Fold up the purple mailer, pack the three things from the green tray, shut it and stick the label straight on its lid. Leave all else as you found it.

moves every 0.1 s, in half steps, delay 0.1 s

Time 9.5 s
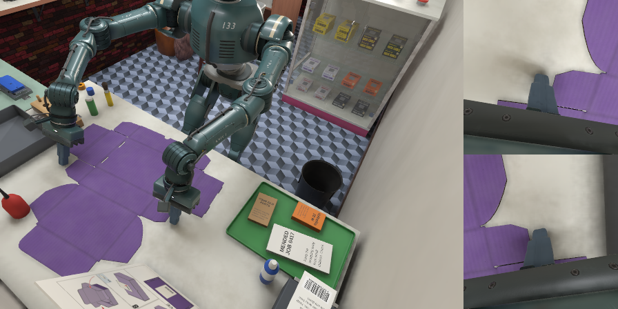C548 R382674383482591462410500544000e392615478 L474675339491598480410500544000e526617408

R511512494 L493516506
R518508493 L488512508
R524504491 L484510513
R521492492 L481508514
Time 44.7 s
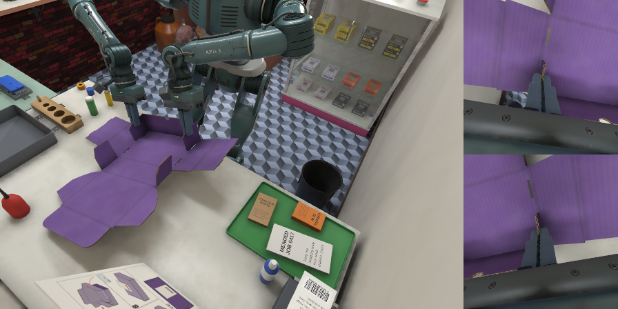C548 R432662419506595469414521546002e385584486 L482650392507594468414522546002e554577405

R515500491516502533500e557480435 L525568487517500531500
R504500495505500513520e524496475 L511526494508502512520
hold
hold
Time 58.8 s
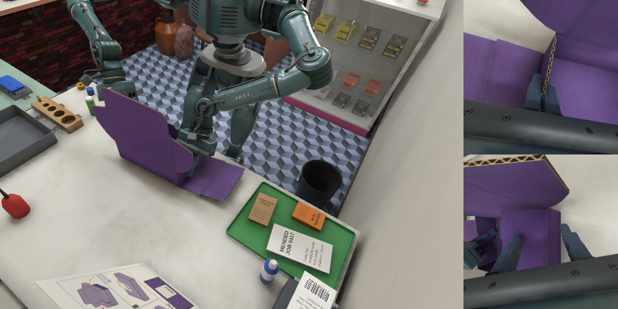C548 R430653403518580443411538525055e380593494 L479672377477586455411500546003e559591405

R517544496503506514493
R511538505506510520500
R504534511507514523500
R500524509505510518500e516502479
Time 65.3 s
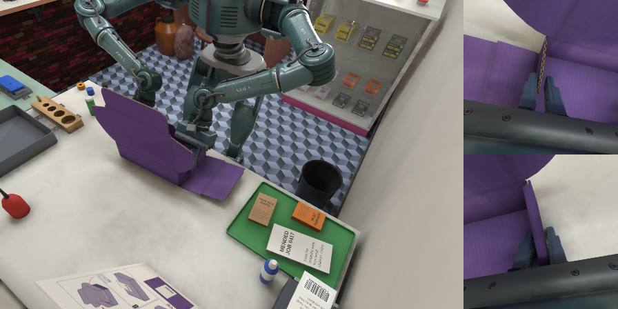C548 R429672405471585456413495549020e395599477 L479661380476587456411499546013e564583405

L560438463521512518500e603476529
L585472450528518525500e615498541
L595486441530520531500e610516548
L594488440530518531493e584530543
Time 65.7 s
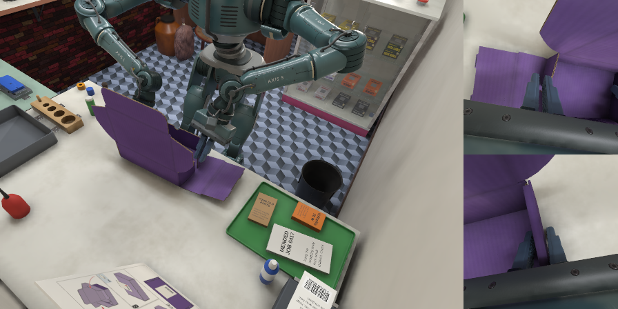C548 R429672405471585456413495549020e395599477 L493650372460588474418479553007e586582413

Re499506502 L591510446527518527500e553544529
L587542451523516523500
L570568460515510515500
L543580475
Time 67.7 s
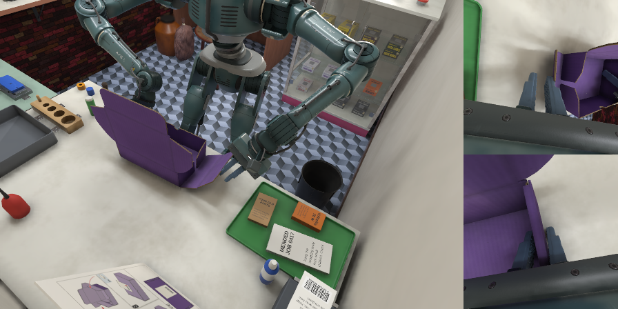C548 R429672405470585456413495549020e395599477 L503653367443582494430455556023e591587416

Re500502500 L433464530491498496500e472470484
L427480532493498501525
L431496529495500502500
L440510526495500502500
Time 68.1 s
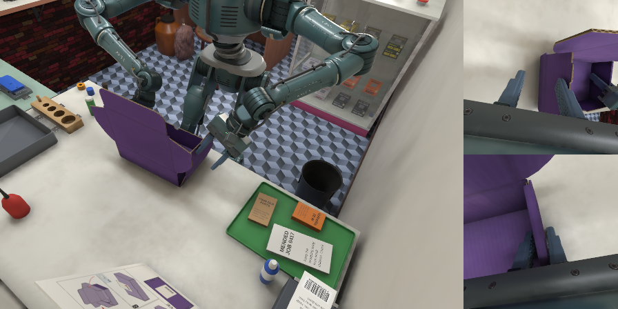C548 R429672405471585456413495549020e395599477 L489646373445583487427461557058e584583412

L453524523497500503500
L463532519497500503500
L480526511
hold
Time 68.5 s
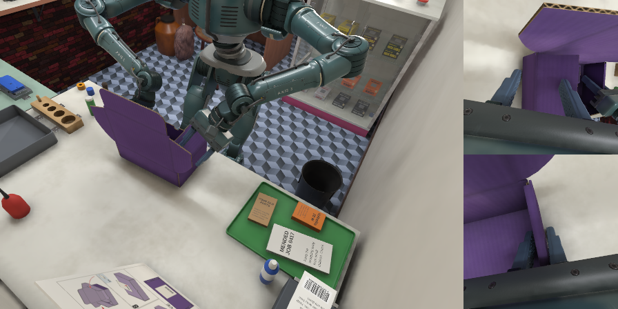C548 R429672405471585456413495549020e395599477 L480650377444581484428462558060e579585410

hold
hold
L490522502498502499497
L479540508496502500492e475508491
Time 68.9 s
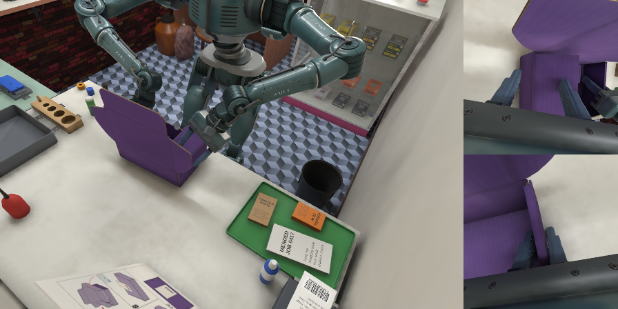C548 R429672405471585456413495549020e395599477 L479651378443581484428461558061e578585409

L478548510493500497500
L487544510489496491493
L497538512486490483500
L506532511485488480500
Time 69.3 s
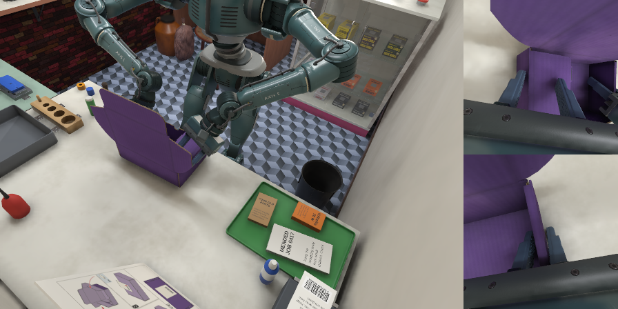C548 R429672405471585456413495549020e395599477 L475659380447581477426468559046e572586407

L504520506490492487500
L502510501
hold
L503506499
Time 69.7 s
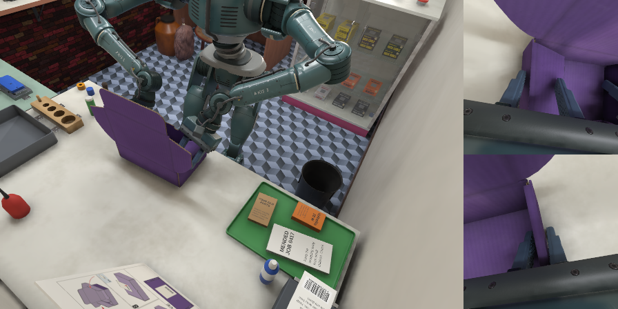C548 R429672405471585456413495549020e395599477 L476662381454583469421477557046e570587407

L503508499499498497500
L501516498495494491500
L499522497489490484500
L499528497486486481497
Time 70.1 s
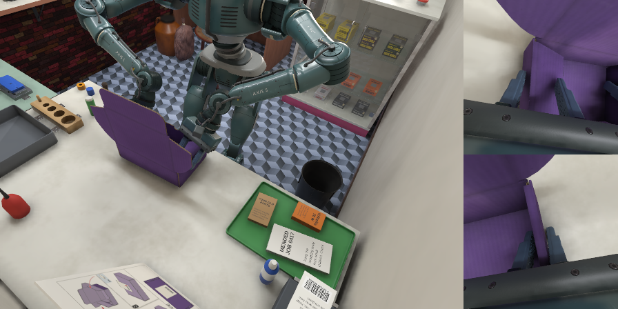C548 R429672405471585456413495549020e395599477 L476663381457584466419481556046e567588406

L502530496486486481490
L502530494490488483494e459508493
L501532498493490486490e463508495
L512522492496494489484e486504498
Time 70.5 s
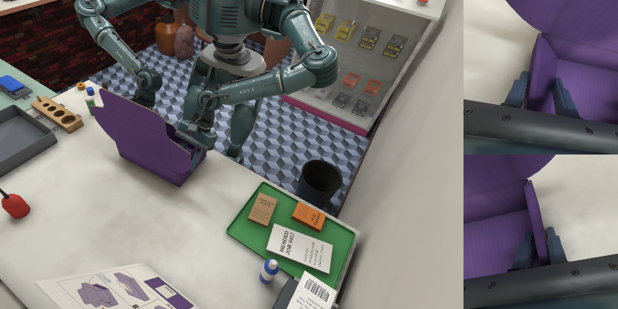C548 R429672405471585456413495549020e395599477 L476668380472584454413497549040e559590405

L520510489e508502501
L514504493503500499490e508498501
L511504494501498498490
L507504494499498497490
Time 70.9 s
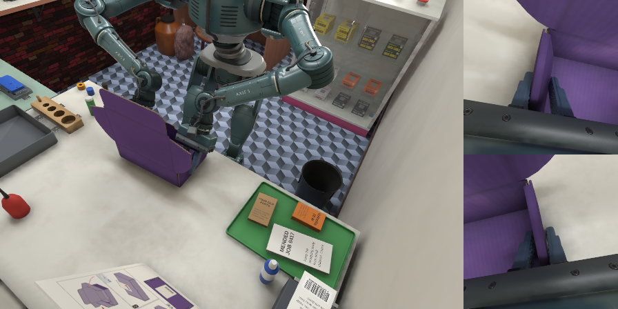C548 R429672405471585456413495549020e395598477 L478669379474585454412499547025e560590405

L506504496499500497490
L503506497500502500490
L501504498503506503490
L500504500508510508490
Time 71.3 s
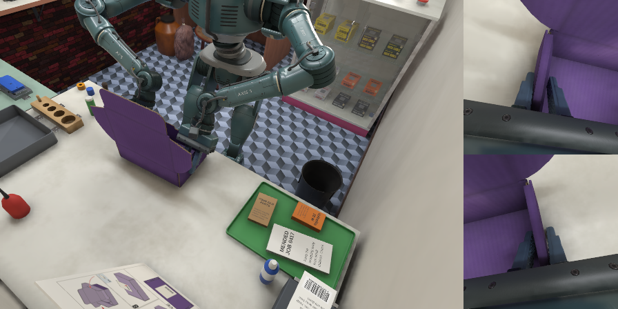C548 R429672405471585456413495549020e395598477 L478669379472584454412497548020e562590405

L497502503508512512490
L495504502504508506491
L497504503498500495492
L497506501496496489492
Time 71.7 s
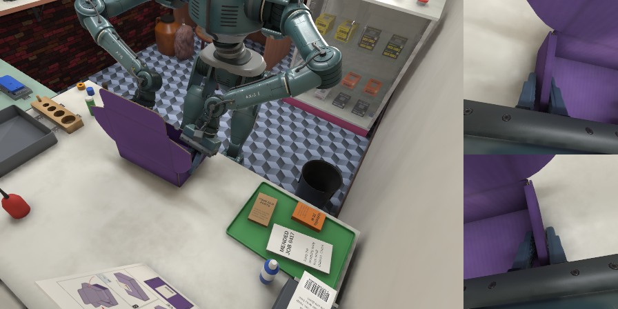C548 R429672405471585456413495549020e395598477 L479669379466584458414491551015e564590406

L500506500494494489493
L500506500496494489493
L499506502498498495494
L497506501501500498495
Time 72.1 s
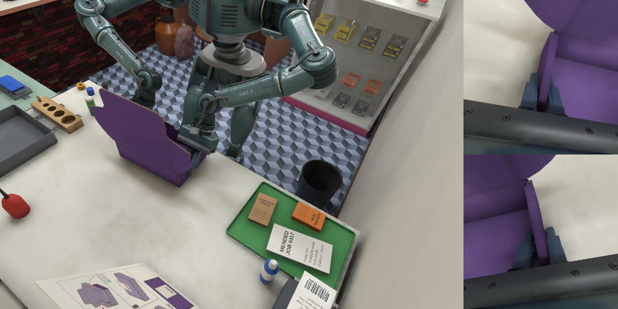C548 R429672405471585456413495549020e395598477 L479669378475584452412501547009e561590405

L497506503502500501495
hold
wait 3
L497518503502500501504
L497530503
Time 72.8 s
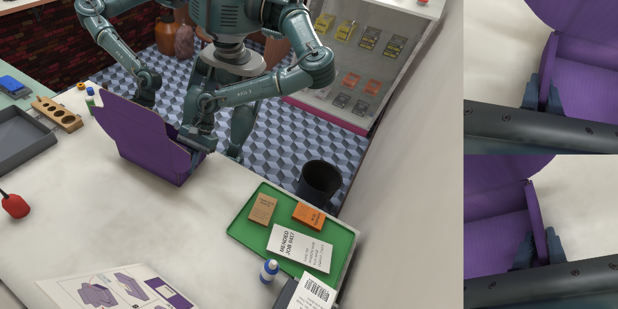C548 R429672405471585456413495549020e395598477 L479669378475584452412501547009e561590405

L497540503
L499542502
L499534502
L499534502502500501510
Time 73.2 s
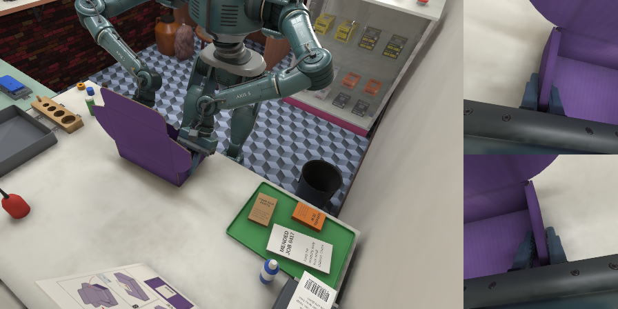C548 R429672405471585456413495549020e395598477 L479672378476585452412501547010e560592405

L503534499500496496504e481510498
L506532496494492489503
L510534491486486483500
L512536492485482480500
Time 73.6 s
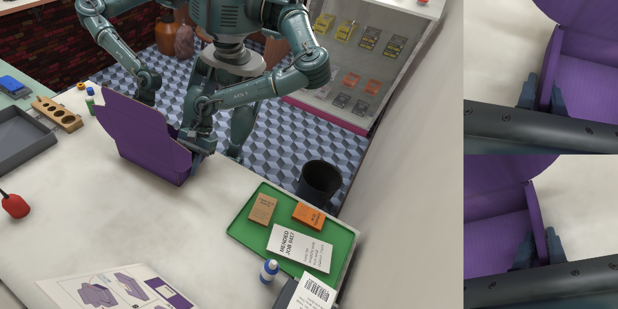C548 R429672405470585456413495549020e395599477 L481672378484585451410508544023e556591405

L507536494487486485500
L504534495492492494497
L499522497499500508500
L494508499504508517500
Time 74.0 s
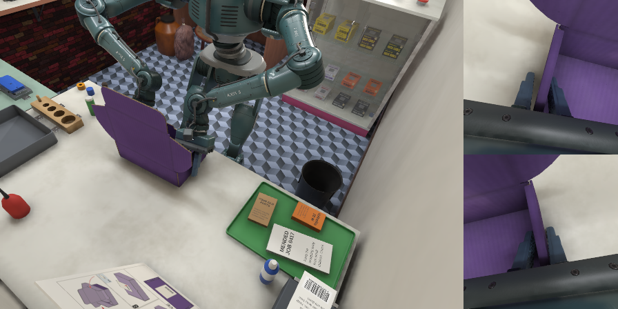C548 R429672405471585456413495549020e395599477 L480672378486585450410510542020e555591404

L496504498501508513500
L502504496
L504506495
hold
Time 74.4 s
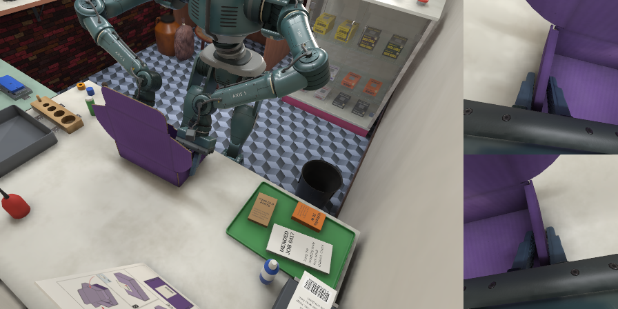C548 R429672405471585456413495549020e395599477 L479672379480585452411504545020e558591405

R496502498497500501504 L503502497499500502504
R498476499497498497500 L503474499500502504500
R499444502496496494504 L501440503502506510506e530464502
R499420506497494497500e475454517 L501410503501506507500
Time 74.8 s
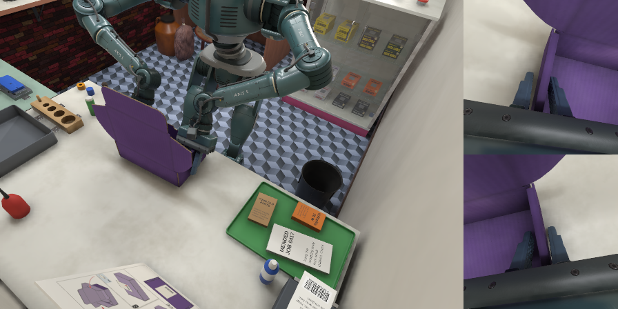C548 R429666405473585454412498548026e392596478 L479666379477585453411501546027e561588405

R498418510501490498500e477450518 L511406500503508499507
R493432506503482499500e478458521 L538426482506518487500
R488454508506474502500e476466525 L568454460508532477511
R484470511507466503500 L590474443511542470500
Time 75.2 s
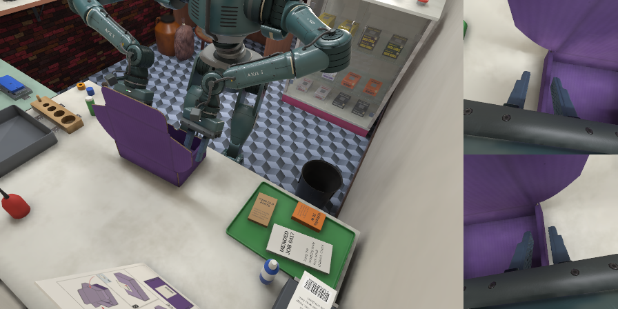C548 R428652407480586453407498536026e387587483 L487650375477588459419506558043e570577407

R480478511509458504503 L604480436513548464512
R475482513510450502500 L609480434513552460500
R473482517512442503500 L612480433513554460512
R470482520513436506500 L613480431515554461500
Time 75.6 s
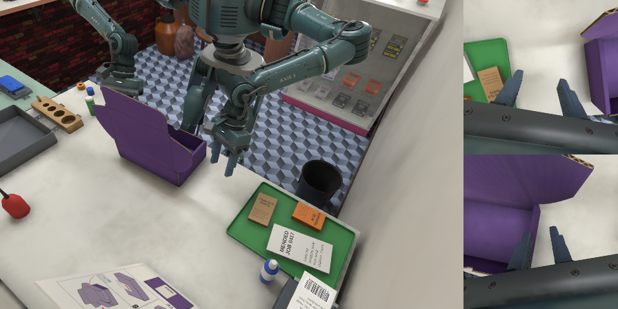C548 R423647410495589455400494501029e381583492 L510646361490596475449517584063e579575411

R467482521515432506500 L615480432515552461512
R464482522515430505500e484486532 L615478432513554460500e490492498
R464482522515430505500e490488524 L615478430513554460511e479490493
R465482524515430506500 L614478428513554460500e469492491
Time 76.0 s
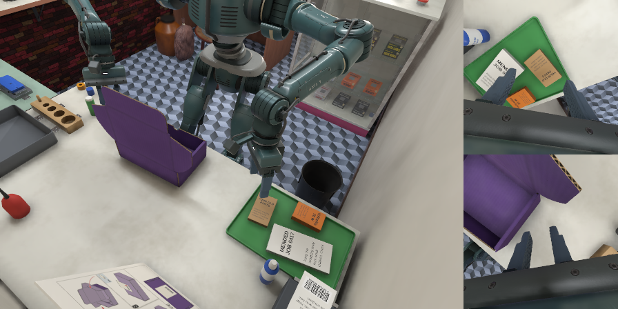C548 R416643415512593467413494452029e377580499 L534641347510599486489515598084e578574410

R465482524515430506500 L614478428513554460512
R463480525515430506500 L614476428511552459500
R465482524514434504500 L608476433510550461500
R478490515510458502500 L569484458508532473500
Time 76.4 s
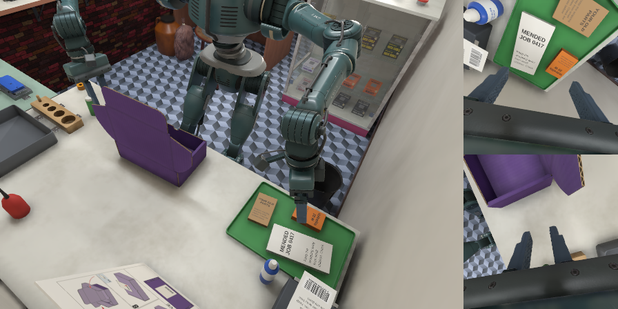C548 R409639420521597485447499415029e377580500 L558636332531594488529502596096e570575407

R493498506504484502500 L525494483
hold
R500500500
hold
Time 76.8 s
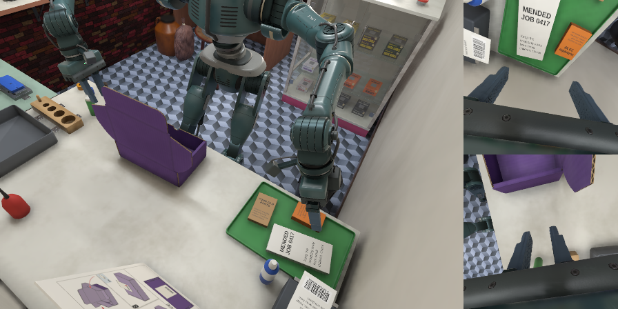C548 R408639421522597488453500412029e377580499 L561635330535593488534500594096e567576407

B507500500
B518500500
B523500500
B516500500
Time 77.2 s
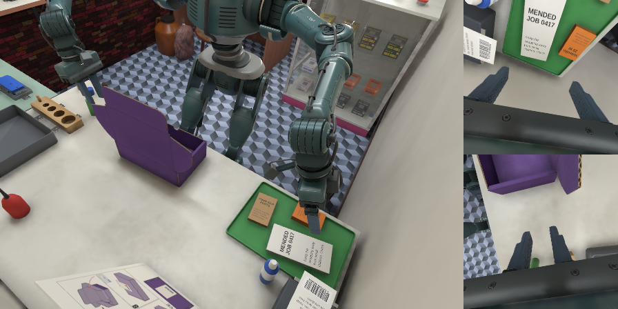C548 R405639415521597488453500412029e375580494 L558635324535593487534500594096e565575402

hold
hold
hold
hold
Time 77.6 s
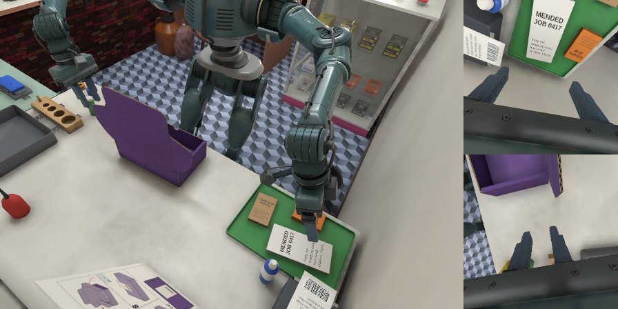C548 R405639414521597488453500412029e374580493 L558635323535593487534500594096e564575400

hold
hold
L500540500
L499584497
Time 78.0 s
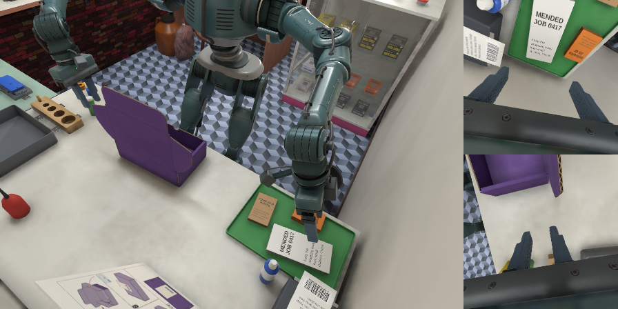C548 R405639414521597488453499412029e374580493 L557637323535593487534500594096e564577400

L499604497
L499594497
L498556499498502499500
L500520500
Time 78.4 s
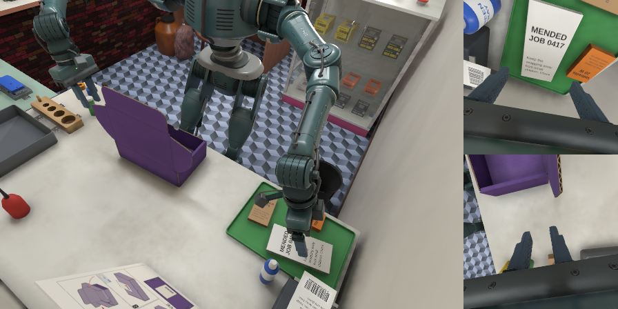C548 R404639414521597488453500412029e374580493 L557656323535593487534500594096e561587399

hold
hold
L500536500
L499572502
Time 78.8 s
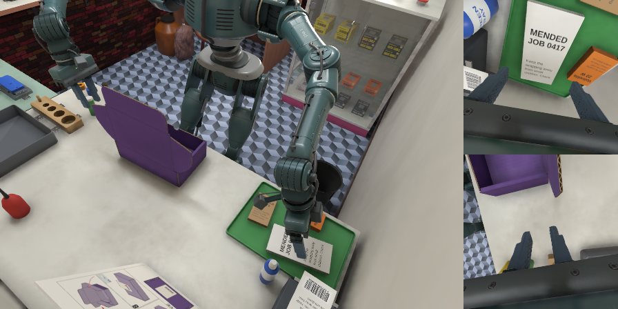C548 R404639414521597488453500412029e374580493 L557659323535593487535500594096e561588399

L499582502
L500564500
L500536500
L500512500
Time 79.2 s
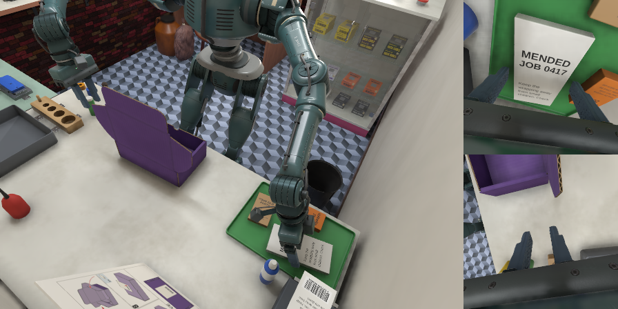C548 R404639414521597488453500412029e374580493 L557672323535593487535500594096e557597399

hold
L500500500500500500472
hold
hold
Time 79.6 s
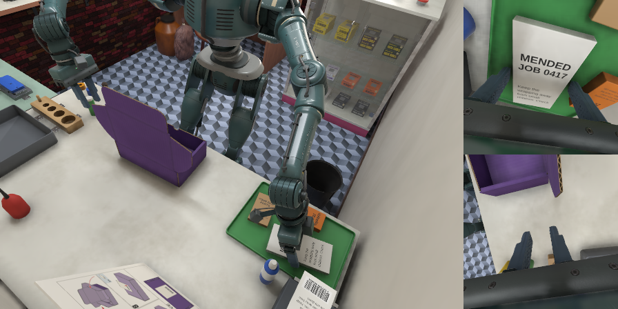C548 R405639414521597488453500412029e374580493 L557673323535593487535500594083e557597399

hold
hold
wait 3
L499460502e516464498
L495422507e533436499
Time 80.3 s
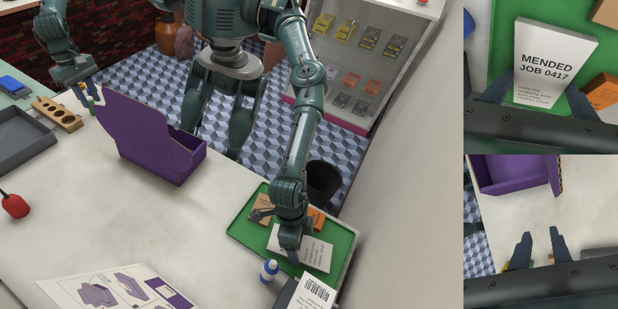C548 R405639414521597488453500412029e374580493 L557672323535593487535500594080e558594399

L481412524499502502500
L460432548
L438450571502502501500
L423462591503504499500
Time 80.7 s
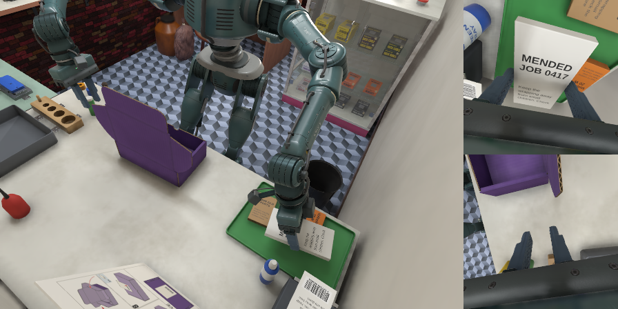C548 R405639414521597488453500412029e374580493 L552656330535593486536501593080e569581401

L417470601e525462513
L414474602500504500500e511464509
L414484602502506501500
L411494603502508501500
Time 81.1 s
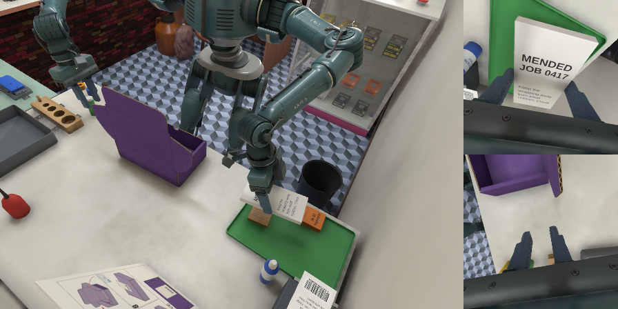C548 R404639414521597488453500412029e374580493 L534650351534593484539501592080e572574403

L408500602502506501500
L404500596502506501500e449488487
L395500585503506499500e427488483
L387502573e411496483
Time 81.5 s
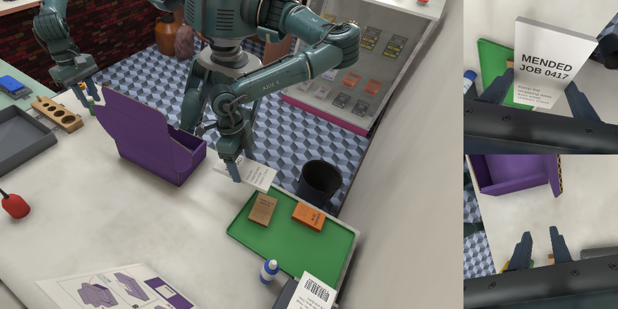C548 R405639414521597488453500412029e374580493 L515650372534593483544500590080e562572401

L384504561500502500500e399502487
L386504551500502500500e398506493
L389502545e400508500
L392504542502504501500e401510507
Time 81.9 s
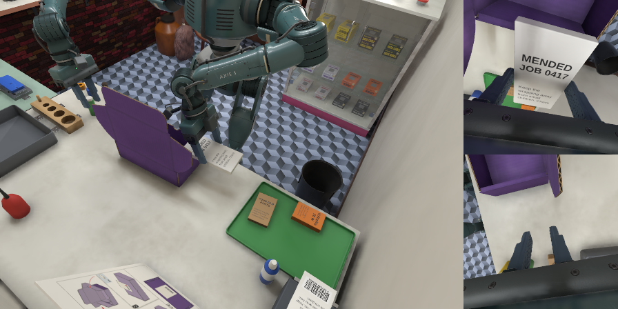C548 R404639414521597488453500412029e374580493 L491650384534593483545500589080e540573399

L392502542e402512514
L392502542499502502500e399514521
L392502542e400518529
L400504539499502502500e407518534
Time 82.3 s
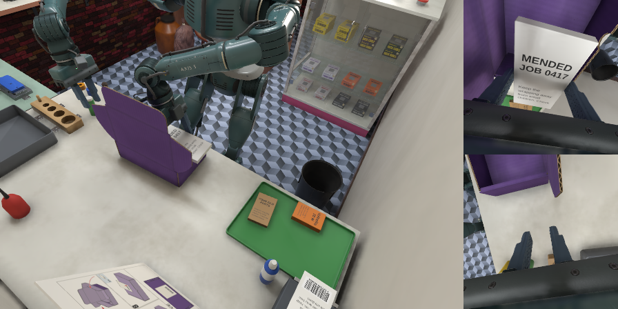C548 R404639414521597488453500412029e374580493 L468651393533593483547500589080e519577403

L437502525
L479500508
hold
hold
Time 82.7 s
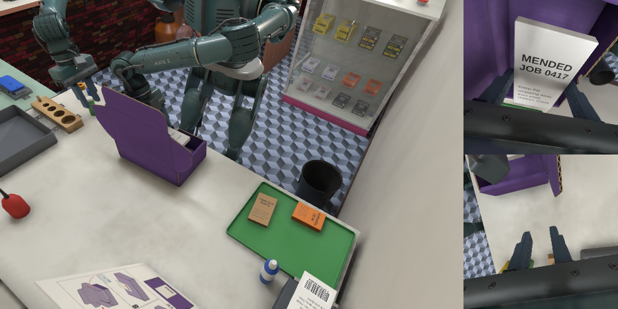C548 R405639414521597488453500412029e374580493 L457652398533593482547500588080e512578407

L500498500
hold
L500516500
L501550498
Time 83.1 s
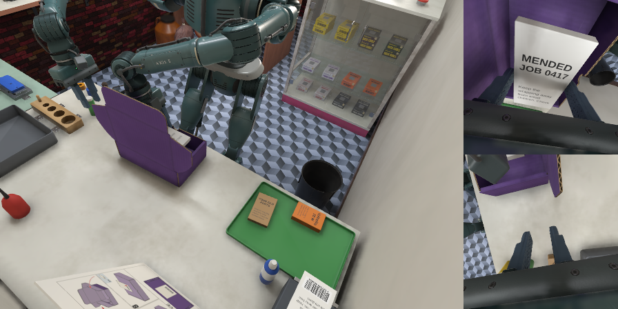C548 R405639414521597488453500412029e374580493 L457652398532593482547500588080e511579406

L501576498
L500582500
L499568502498502499500e483538508
L500548500e491524507
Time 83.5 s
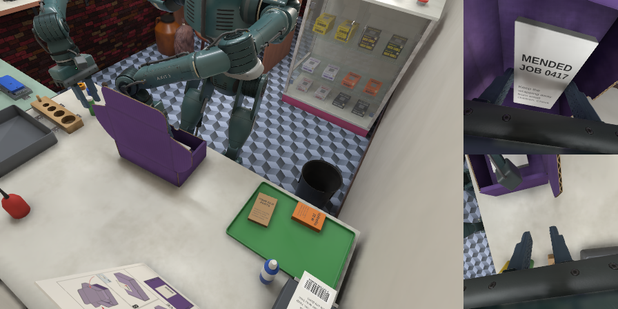C548 R404639414521597488453500412029e374580493 L457667398533593482547500588080e509588408

L500528500500500500510e494514504
L500512500500500500508
hold
L500500500
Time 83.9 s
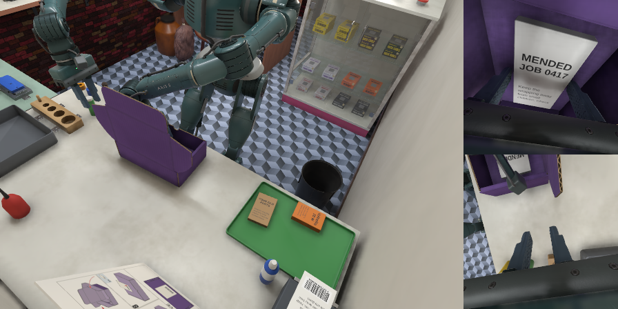C548 R405639414521597488453500412029e374580493 L457672398533593482548500588088e508590408

hold
hold
L500446500
L505396498502498501500
L533392488501490503503e549430478
